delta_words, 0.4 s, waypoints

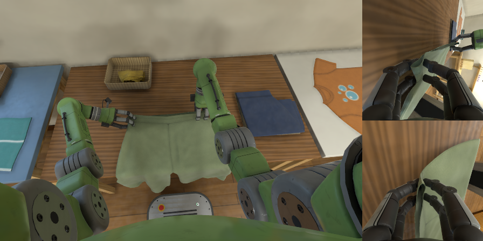R 94 734 416, 2 97 -25, 8 -26 -96, 0, tips 19 -8 148, 18 7 148, -18 6 148, -18 -8 147. L -227 735 387, 82 57 6, 57 -82 -4, 0, tips 18 5 144, 18 -11 144, -18 -8 141, -18 7 140. Base. Head -5 62. Camera 814, 0 88 47, 100 0 0

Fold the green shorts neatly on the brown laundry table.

R down 2 away 6 tipaway 0t500531480i500458469m500460469r500539472 L left 2 away 4 tipaway 0t501486492i500516494m500513494r500488494 B583500500
